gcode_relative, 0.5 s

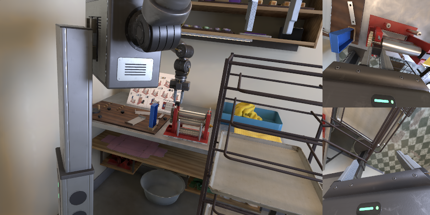R 300 -415 1450, 0 0 -100, 0 -100 0, 110. L 499 264 1027, 0 0 -100, 75 -66 0, 26. Base. Camera -225 -862 1423, 46 83 -32, 89 -45 10

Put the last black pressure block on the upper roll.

T2 G91 G1 X1.7 Y1.1 Z-12.5 A0.0 B0.0 C0.0 S0.8
